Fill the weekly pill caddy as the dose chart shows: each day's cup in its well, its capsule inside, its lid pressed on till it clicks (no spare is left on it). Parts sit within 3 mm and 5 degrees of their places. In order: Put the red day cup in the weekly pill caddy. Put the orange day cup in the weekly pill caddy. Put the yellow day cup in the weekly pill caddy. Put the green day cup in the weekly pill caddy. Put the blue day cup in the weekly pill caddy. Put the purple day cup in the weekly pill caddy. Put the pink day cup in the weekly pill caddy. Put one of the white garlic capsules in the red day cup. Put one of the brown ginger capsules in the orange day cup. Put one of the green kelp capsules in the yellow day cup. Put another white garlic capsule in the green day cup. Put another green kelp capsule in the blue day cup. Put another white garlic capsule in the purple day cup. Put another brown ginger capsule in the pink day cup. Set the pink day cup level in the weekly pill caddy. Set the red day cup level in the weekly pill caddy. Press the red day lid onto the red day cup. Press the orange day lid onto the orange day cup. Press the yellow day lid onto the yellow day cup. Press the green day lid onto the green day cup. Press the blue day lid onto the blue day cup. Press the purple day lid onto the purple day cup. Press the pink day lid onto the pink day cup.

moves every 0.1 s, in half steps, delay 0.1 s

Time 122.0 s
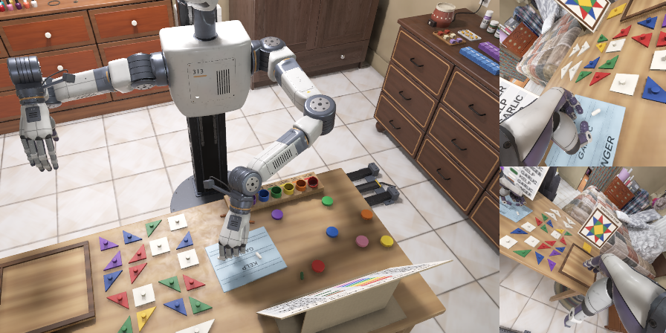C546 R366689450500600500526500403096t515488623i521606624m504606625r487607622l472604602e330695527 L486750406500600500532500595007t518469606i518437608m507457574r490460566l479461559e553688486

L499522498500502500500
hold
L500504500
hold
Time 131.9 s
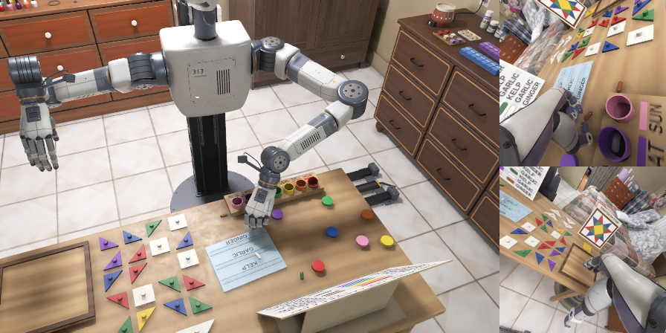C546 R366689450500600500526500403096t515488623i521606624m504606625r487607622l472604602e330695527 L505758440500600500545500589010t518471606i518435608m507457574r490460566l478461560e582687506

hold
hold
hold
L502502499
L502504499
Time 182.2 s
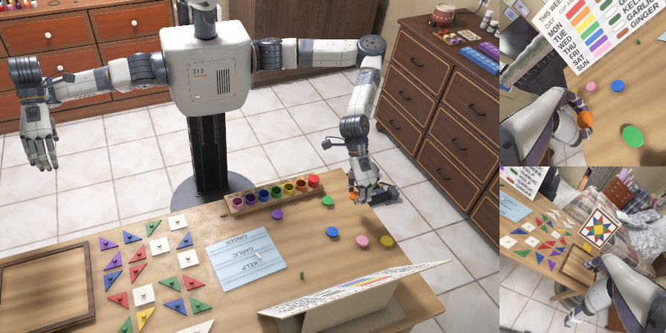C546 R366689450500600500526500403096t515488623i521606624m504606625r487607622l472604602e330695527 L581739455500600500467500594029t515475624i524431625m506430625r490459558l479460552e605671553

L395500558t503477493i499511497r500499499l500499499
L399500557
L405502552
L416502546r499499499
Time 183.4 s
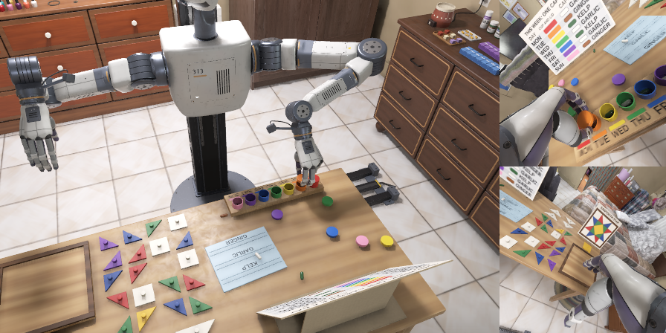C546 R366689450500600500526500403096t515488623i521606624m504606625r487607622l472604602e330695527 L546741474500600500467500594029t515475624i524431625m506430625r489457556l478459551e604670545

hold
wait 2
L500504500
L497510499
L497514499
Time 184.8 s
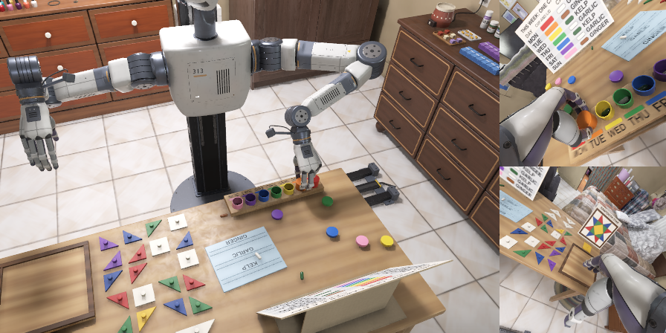C546 R366689450500600500526500403096t515488623i521606624m504606625r487607622l472604602e330695527 L546746474500600499467501594029t515475624i524431625m506430625r489457556l478459551e603672543

hold
L501508502t503482495i498508498m500508497
L501502502t501494499i499503500m500503500
L501500502t500501500i500499500m500499500
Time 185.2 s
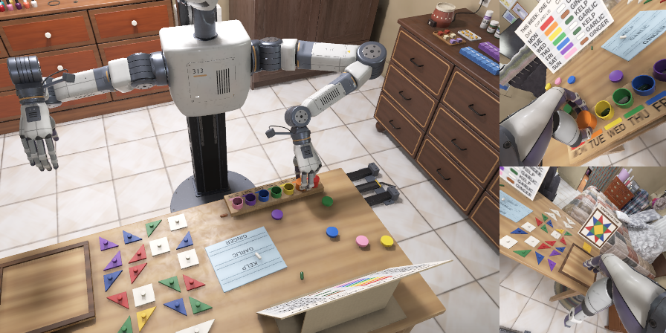C546 R366689450500600500526500403096t515488623i521606624m504606625r487607622l472604602e330695527 L546746474500600500467501594030t515475624i524430625m506430625r489457556l478459551e603672543

L502494499t500503500i500497500m500497500
L505478497t500505500i500496500m500495500
L511462490t500509500i500492500m500492500r500501502l500500503
L532458470t500506500i500495500m500496500r500502506l500501503
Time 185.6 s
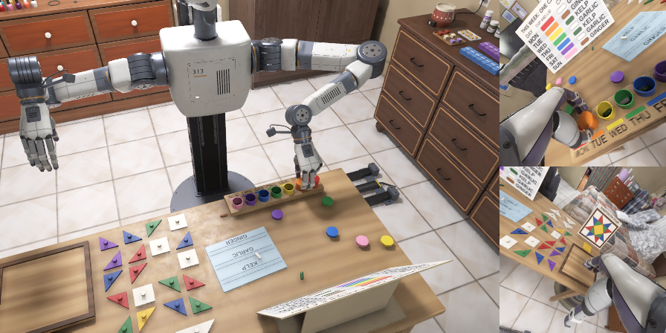C546 R366689450500600500526500403096t515488623i521606624m504606625r487607622l472604602e330695527 L547743473500600500467500594042t515481624i524425625m506424625r490458557l478459552e604671544

L557468450r501502506l501502506
L579482431r500500502e502488517
L587492425r500501503l500500503
L588498422r500500502l500500502
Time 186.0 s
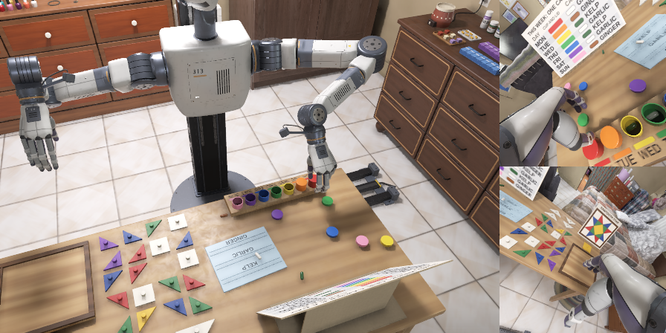C546 R366689450500600500526500403096t515488623i521606624m504606625r487607622l472604602e330695527 L560738462500600500467500594047t515484624i524422625m506422625r490459562l478461557e604668547

L588500422r500500502
L587500420r500500502
L588500422r500500502l501500501
L588500422
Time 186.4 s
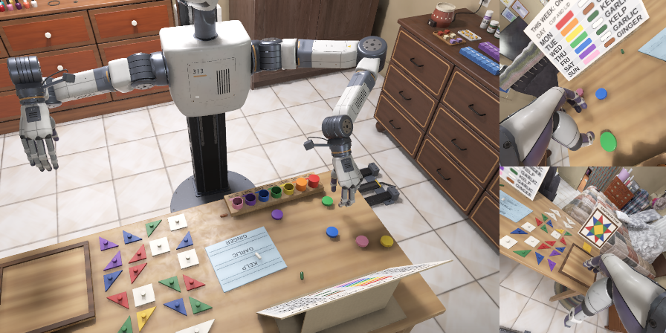C546 R366689450500600500526500403096t515488623i521606624m504606625r487607622l472604602e330695527 L577738448500600500467499594047t515484624i524422625m506422625r490460565l479461559e603668544

L588500422e487496457
L588500422e483496450
L590500421e480498449
L584502424
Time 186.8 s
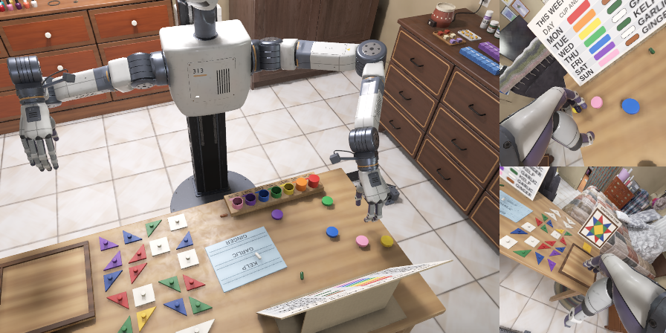C546 R366689450500600500526500403096t515488623i521606624m504606625r487607622l472604602e330695527 L594738433500600500467499594047t515484624i524422625m506422625r490460566l479461560e601668535

L576508430
L560522446
L544536463
L522540482
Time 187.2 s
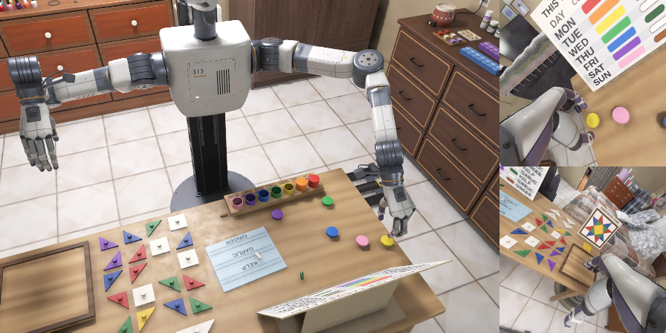C546 R366689450500600500526500403096t515488623i521606624m504606625r487607622l472604602e330695527 L606742423500600500467500594047t515484624i524422625m506422625r490460566l479461560e597672526

L510536493
L502522499
L500510500
hold
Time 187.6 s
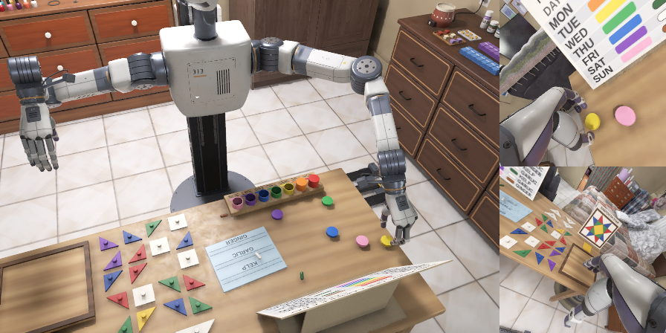C546 R366689450500600500526500403096t515488623i521606624m504606625r487607622l472604602e330695527 L607747422500600500467500594047t515484624i524422625m506422625r490460566l479461560e596674524

hold
L499518498
L499536498
L499546498
L499540498
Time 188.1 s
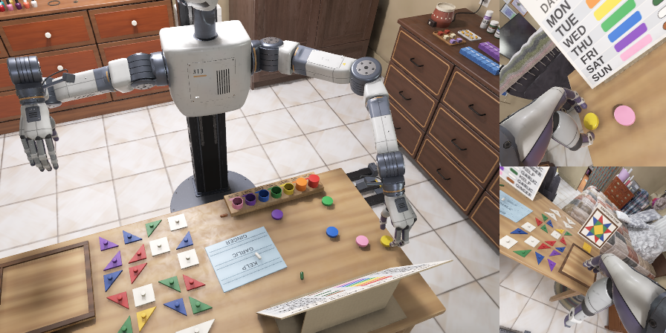C546 R366689450500600500526500403096t515488623i521606624m504606625r487607622l472604602e330695527 L607751421500600500467500594047t515484624i524422625m506422625r490460566l479461560e595677523

L500524500
L500510500
hold
hold
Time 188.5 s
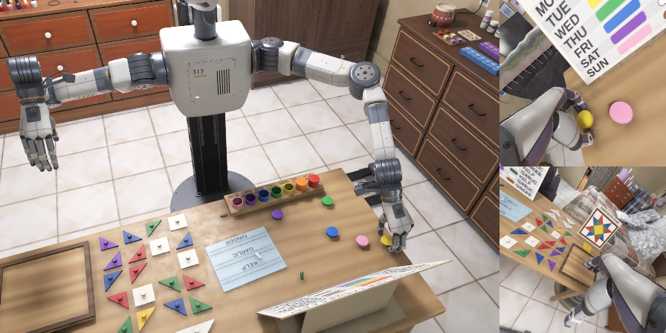C546 R366689450500600500526500403096t515488623i521606624m504606625r487607622l472604602e330695527 L607755421500600500467500594047t515484624i524422625m506422625r490460566l479461560e595678522

Lt500488500i500511500m500511500
Lt501494500i499503500m500502500
Lt500497500i500503500m500503500
Lt500499500i500502500m500501500
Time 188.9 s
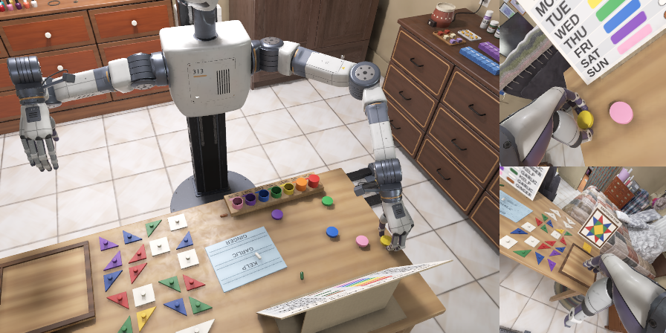C546 R366689450500600500526500403096t515488623i521606624m504606625r487607622l472604602e330695527 L607755421500600500467500594036t515478624i524427625m506427625r490460566l479461560e595678522

Lt501490498i499507499m500507499r500500498l500500499
Lt502480495i499511498m499510497r500500497l500500497
Lt502477493i499512497m499511496r500500497
Lr500500497l501500497
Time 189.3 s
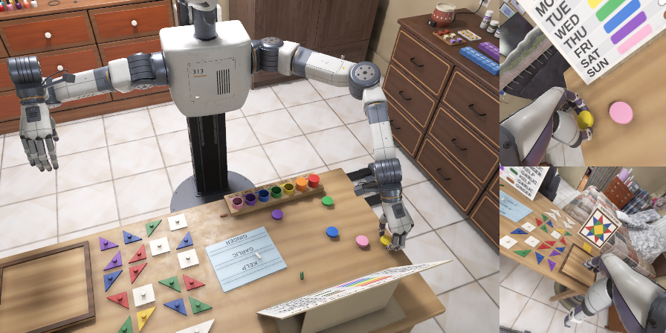C546 R366689450500600500526500403096t515488623i521606624m504606625r487607622l472604602e330695527 L607755421500600500467500594030t515475624i524431625m506430625r490460563l479461557e595678522

L500488500t502478494i498512497m500512497r500500497
L500468500r500500497l501499498
L492442506r500500497l500500498
L479422516
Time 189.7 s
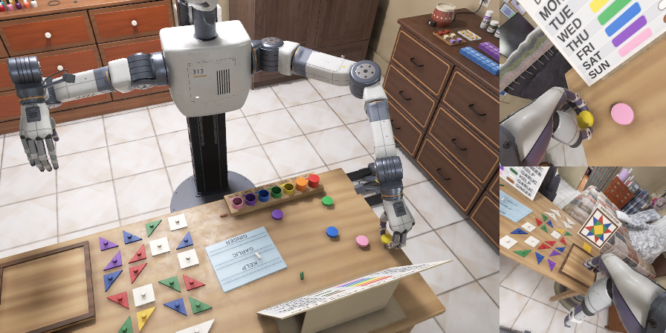C546 R366689450500600500526500403096t515488623i521606624m504606625r487607622l472604602e330695527 L607750421500600500467500594029t515475624i524431625m506431625r490460560l479460554e596676523

L454426533t501478493m500511496r500499497l500500498e517448536
L429448551e520456546
L407478564
L401494570r499499499l500499499
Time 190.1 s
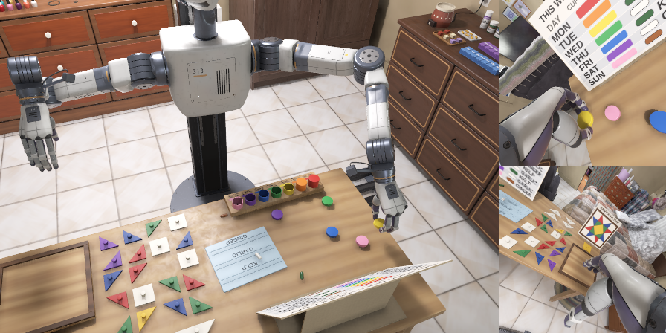C546 R366689450500600500526500403096t515488623i521606624m504606625r487607622l472604602e330695527 L595739430500600500467501594029t515475624i524431625m506431625r490459557l479460552e599668532

L399500571
L399502574
L398500572r500498499l500499499
L396500573
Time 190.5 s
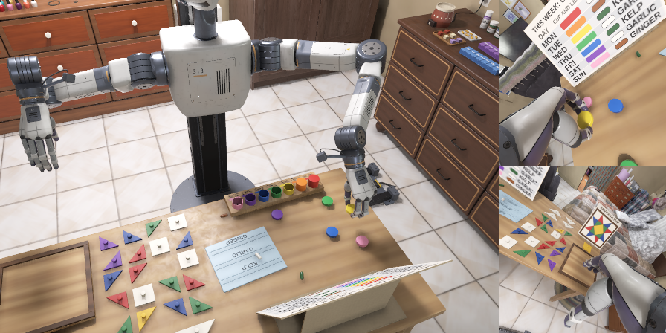C546 R366689450500600500526500403096t515488623i521606624m504606625r487607622l472604602e330695527 L576739443500600499467501594029t515475624i524431625m506431625r490458556l478459551e602667539

L398502572e501494506
L398502572
L401502570
L404500566
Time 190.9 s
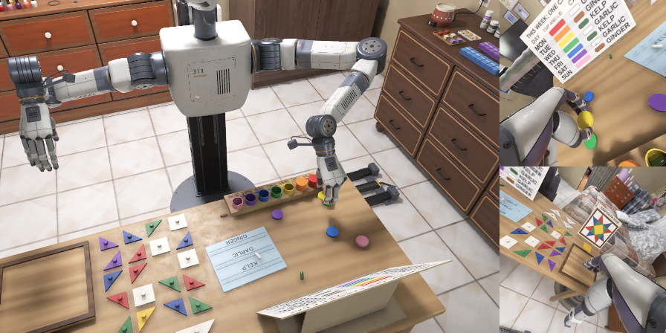C546 R366689450500600500526500403096t515488623i521606624m504606625r487607622l472604602e330695527 L556739456500600499467501594029t515475624i524431625m506431625r490457556l478458551e602667539

L414502561
L424502553
L437504544
L449506536e486494469
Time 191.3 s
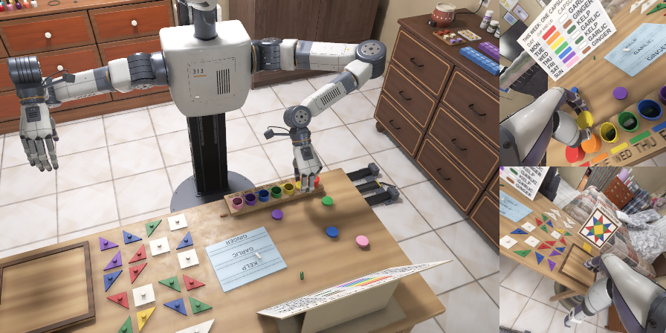C546 R366689450500600500526500403096t515488623i521606624m504606625r487607622l472604602e330695527 L541739466500600499467501594029t515475624i524431625m506431625r490457556l478458551e600667534

L462510527
L477512517
L489512508
hold
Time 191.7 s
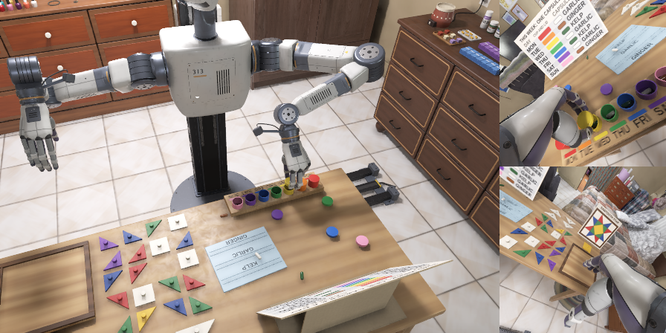C546 R366689450500600500526500403096t515488623i521606624m504606625r487607622l472604602e330695527 L535741470500600500467500594029t515475624i524431625m506431625r490457556l478458551e598667530

L500504500
hold
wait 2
L500504500
L497510499
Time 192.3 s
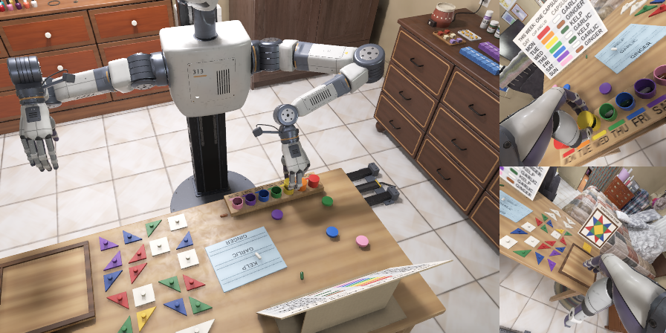C546 R366689450500600500526500403096t515488623i521606624m504606625r487607622l472604602e330695527 L535742470500600500467500594029t515475624i524431625m506431625r490457556l478458551e598667530

L497514499
L499516498
L500514500
L500514500
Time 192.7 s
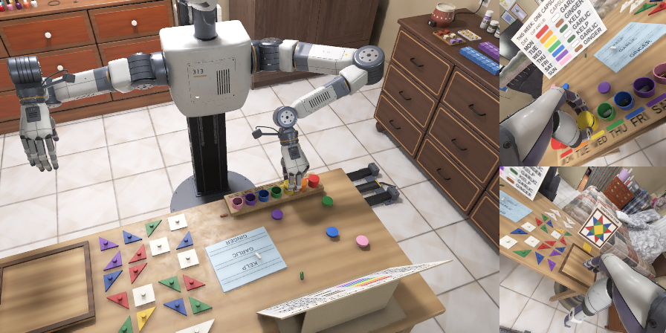C546 R366689450500600500526500403096t515488623i521606624m504606625r487607622l472604602e330695527 L535744470500600500467500594029t515475624i524431625m506431625r490457556l478458551e598669529

L500514500
L500514500
L501514502
L501516502
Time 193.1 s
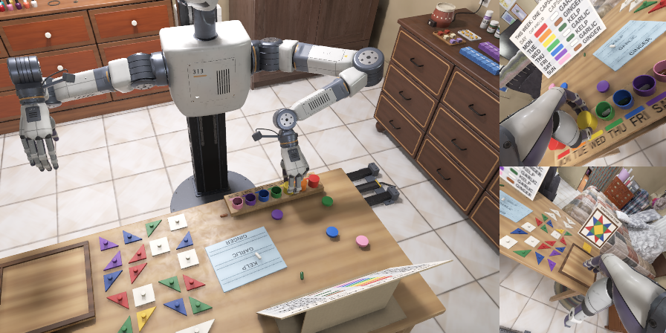C546 R366689450500600500526500403096t515488623i521606624m504606625r487607622l472604602e330695527 L535746470500600499467501594029t515475624i524431625m506431625r490457556l478458551e598670528

L501516502
hold
hold
L501508502t500489498i499506499m500506498
L501502502t501500500i500501500m500501500
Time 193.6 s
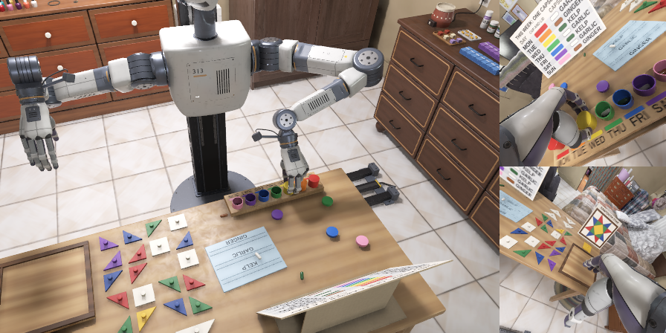C546 R366689450500600500526500403096t515488623i521606624m504606625r487607622l472604602e330695527 L535746470500600499467501594029t514476624i523432625m506431625r490457556l478458551e598670528

L501500502t500502500i500498500m500498500
L501496502500498500500t500504500i500496500m500496500
L506476499500492500500t500507500i500492500m500492500r500501502l500501501
L518458495500486500500i500492500m500493500r500504504l501503503
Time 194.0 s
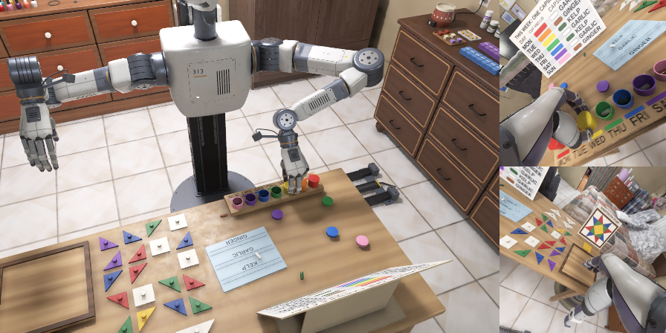C546 R366689450500600500526500403096t515488623i521606624m504606625r487607622l472604602e330695527 L535746470500600500466500594036t514479624i524428625m506427625r490457556l478458551e598669528

L543456487500474500500i500496500m500496500r500501505l500501504
L568470480500464500500i500499500r500501503l501501503e509482527
L586486475500458500500r500499504l500499504
L592494472500456500500
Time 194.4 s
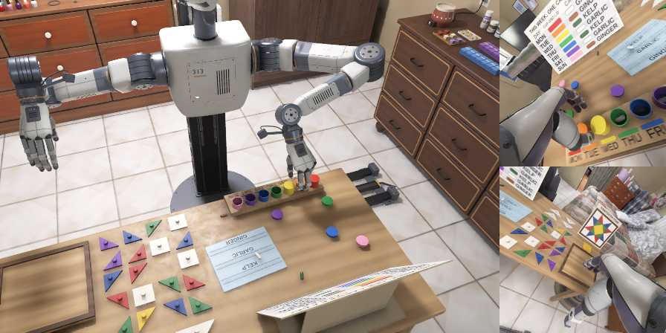C546 R366689450500600500526500403096t515488623i521606624m504606625r487607622l472604602e330695527 L544739467500600499450501586047t514484624i524422625m506422625r490459561l478460555e600666533

L592502472502456499500r500499503l500500503
L587506472500458500500r500500502
L576522478500460500500
L560536482500464500500r500501501
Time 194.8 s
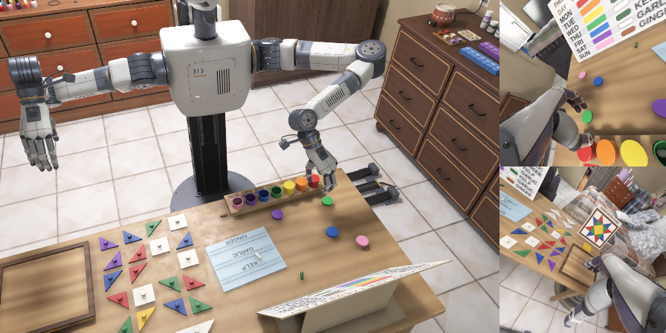C546 R366689450500600500526500403096t515488623i521606624m504606625r487607622l472604602e330695527 L561739463500600500428500569048t514485624i524422625m506422625r490459564l478460559e601668536

L537542489499476498500r500501501l501501501
L515536494499488498500
L502522499
hold
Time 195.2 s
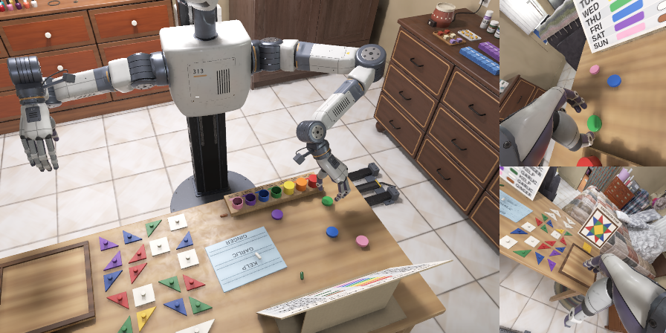C546 R366689450500600500526500403096t515488623i521606624m504606625r487607622l472604602e330695527 L568746461500600500418500558048t514485624i524422625m506422625r490460566l479461560e600671534

L500502500
hold
hold
L500518500
L500536500e497510490
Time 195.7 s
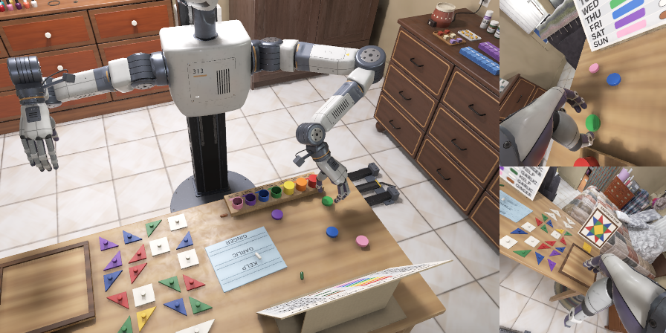C546 R366689450500600500526500403096t515488623i521606624m504606625r487607622l472604602e330695527 L568747461500600500418500558048t514485624i524422625m506422625r490460566l479461560e600671534

L498546501e494512485
L499538498
L500524500
hold
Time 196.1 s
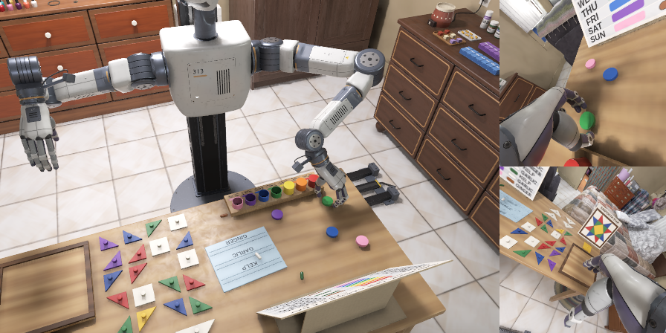C546 R366689450500600500526500403096t515488623i521606624m504606625r487607622l472604602e330695527 L568754461500600500418500558048t514485624i524422625m506422625r490460566l479461560e600673531

hold
hold
Lt501488500i500511500m501511500
hold
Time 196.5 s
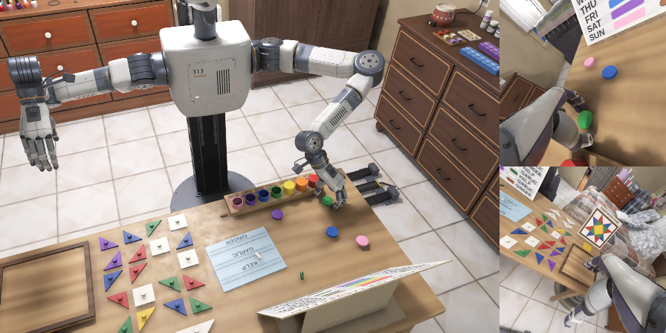C546 R366689450500600500526500403096t515488623i521606624m504606625r487607622l472604602e330695527 L568755461500600500418500558042t515482624i524425625m506425625r490460566l479461560e600673531

Lt500498500i500501500m501500500
Lt501492499i499503499m500501499r500500499l500499499
Lt501483496i499508498m499506498r500500497l500500497
Lt502477493i499512497m499512496l501500497
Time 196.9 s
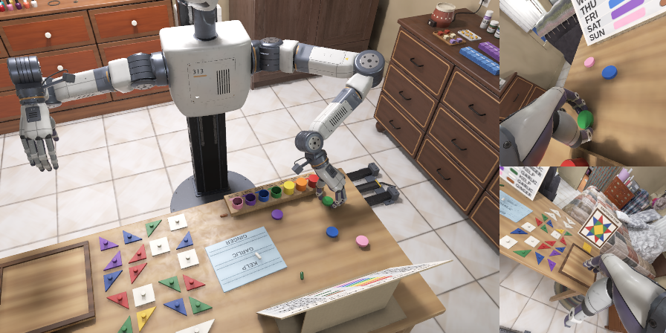C546 R366689450500600500526500403096t515488623i521606624m504606625r487607622l472604602e330695527 L568755461500600500418500558031t515475624i524429625m507429625r490460564l479461558e600673531

L500490500500502500500t502479494i499512497r500500497l501500497
L500472500500504500500t502479494i498513497m500511497r500500497
L494448501500512500500l500500498
L484428504500522500500r500500497l500500498
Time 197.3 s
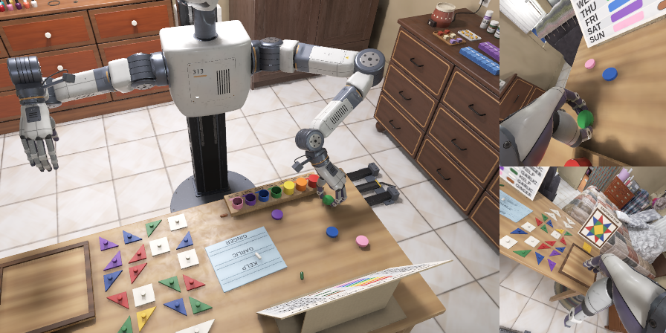C546 R366689450500600500526500403096t515488623i521606624m504606625r487607622l472604602e330695527 L567750461500600500420500560029t515475624i523430625m506430625r490460561l479461555e600671533

L459428508500532500500t502478493l500499498
L430446509500536500500r500499497l500499498
L405470512502538499500
L392488514502538499500e479482455
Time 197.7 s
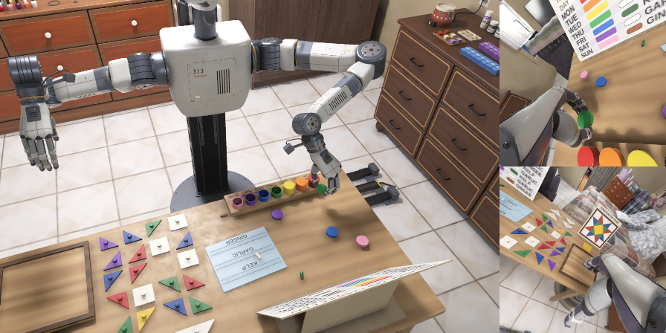C546 R366689450500600500526500403096t515488623i521606624m504606625r487607622l472604602e330695527 L556740462500600500435501576029t515474624i523430625m506430625r490459558l479460553e600667534

L393496516500538500500i499513497r499499499l500499499e475484452
L400500516501536502500
L413502514501532502500
L422502511501528502500t501478494r500499499l500499499
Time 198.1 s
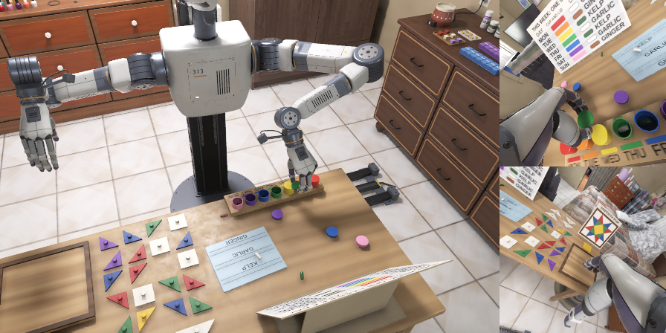C546 R366689450500600500526500403096t515488623i521606624m504606625r487607622l472604602e330695527 L537739465500600500455500589029t515474624i524430625m506430625r490458557l478459552e596665525

L435504509500522500500
L447506507500516500500
L463510506501510502500
L477512503
